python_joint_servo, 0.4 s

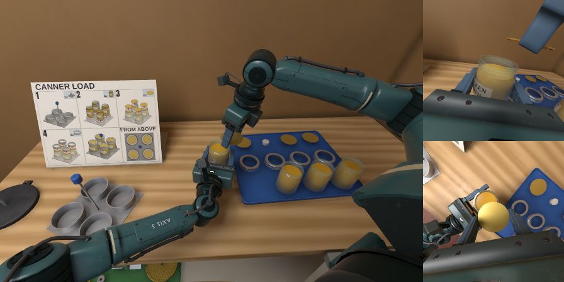R joints 77 66 -72 112 84 -85 -164, 459 -289 193, 21 11 -97, 47 -88 0, 63. L joints 55 -12 -101 66 -47 -47 -68, 493 -271 112, 76 -65 0, -65 -76 0, 67. Torso joints 464. Base. Head -27 40. Camera 105 -39 541, 68 -35 -65, -46 -89 0
right.servo_j([1.351, 1.160, -1.254, 1.953, 1.463, -1.479, -2.859])
right.gripper.move(0.063)
left.servo_j([0.961, -0.204, -1.770, 1.145, -0.812, -0.819, -1.184])
left.gripper.move(0.067)
torso.move(0.464)
base.move(0.000, 0.000, 0.000)
head.move(-0.478, 0.704)

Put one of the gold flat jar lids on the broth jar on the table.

right.servo_j([1.327, 1.133, -1.265, 1.963, 1.440, -1.450, -2.865])
right.gripper.move(0.058)
left.servo_j([0.962, -0.202, -1.769, 1.148, -0.811, -0.820, -1.185])
left.gripper.move(0.057)
head.move(-0.476, 0.704)
